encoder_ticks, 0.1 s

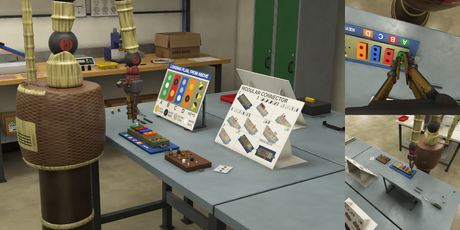R joints 22 4 52 116 0 9 -22, 331 -120 107, -1 0 -100, -1 100 0, 9. Torso joints 413. Base. Camera -1178 -1857 725, 69 67 -26, 70 -72 0
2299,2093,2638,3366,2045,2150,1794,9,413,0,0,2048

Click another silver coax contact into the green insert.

2298,2107,2648,3359,2040,2130,1808,0,413,0,0,2048
